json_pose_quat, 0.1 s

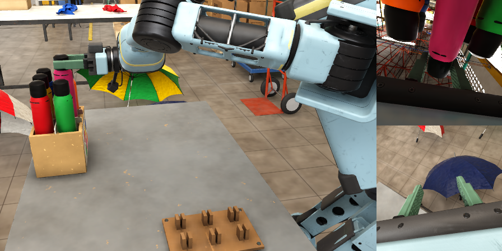R 665 -395 322, 73 -23 -64, -29 -96 2, 65. L 732 206 287, 83 56 1, -56 83 0, 42. Base. Camera 81 968 548, 33 -85 -42, -93 -36 1
{"right": {"position": [0.665, -0.395, 0.322], "rotation": [0.070, 0.897, -0.130, 0.417], "gripper": 0.065}, "left": {"position": [0.732, 0.206, 0.287], "rotation": [0.678, -0.207, 0.674, 0.209], "gripper": 0.042}, "base": [0.000, 0.000, 0.000]}

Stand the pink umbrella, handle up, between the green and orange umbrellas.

{"left": {"position": [0.732, 0.206, 0.256], "gripper": 0.032}}
